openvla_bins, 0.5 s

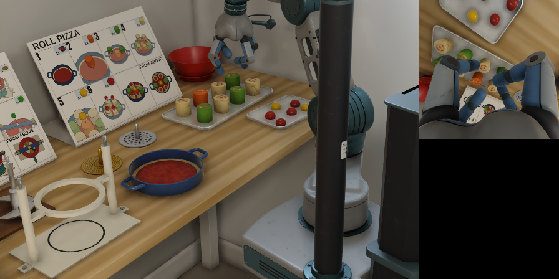R 64 -204 1890, -2 84 54, -83 28 -48, 58, tips 0 -39 157, 21 0 125, 0 39 158, -21 0 125. Camera 812, -5 -90 -44

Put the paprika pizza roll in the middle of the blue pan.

72 133 199 136 133 138 93 128 128 128 128 128 128 128 128 128 128 128 128
